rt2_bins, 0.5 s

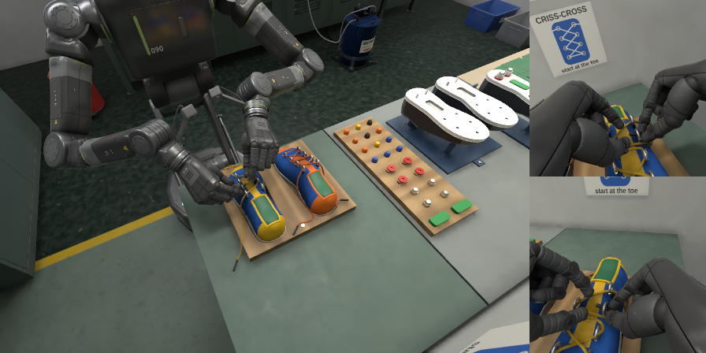R 574 -8 90, 15 65 -75, 99 -7 14, 0, tips 15 38 124, 16 54 126, 7 44 66, -10 42 58, -22 41 53. L 560 31 112, 43 -47 -77, -87 -1 -48, 3, tips 15 -34 124, 15 -61 125, 6 -43 74, -10 -41 66, -21 -39 59. Base. Camera 927 -89 604, -56 24 -80, 45 89 -4

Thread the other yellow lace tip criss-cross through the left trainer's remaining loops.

0 128 128 128 128 128 128 255 128 128 128 128 128 128 128 128 128 128 128 128 128 128 128 135 119 119 129 152 138 246 128 128 128 128 128 128 128 128 128 128 128 128 128 128 128 128 128 128
